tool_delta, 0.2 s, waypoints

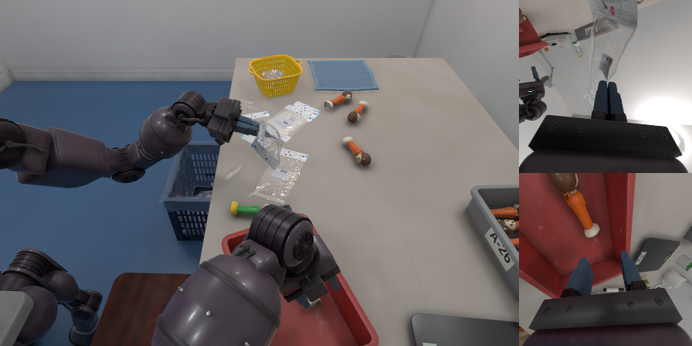R 88 531 255, 37 93 2, 86 -35 36, 46. L -22 489 644, 94 15 -31, 34 -43 83, 2. Camera 655, -1 71 71, 100 2 0

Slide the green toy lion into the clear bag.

R548491488497498483504 L500500500500500500498
